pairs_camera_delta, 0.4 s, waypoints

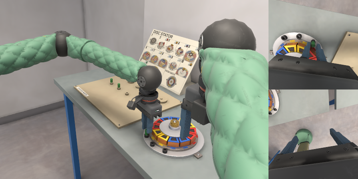R 146 117 482, -2 90 44, 57 37 -73, 110. L 49 148 918, -1 90 44, -52 -38 77, 21. Camera 1437, 2 -90 -44

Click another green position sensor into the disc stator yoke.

R: position x=+0 y=+0 z=+0 rotation rx=+0.1 ry=+0.0 rz=+0.0 | L: position x=-12 y=-40 z=+17 rotation rx=+0.1 ry=-0.7 rz=-0.3 grip=+7
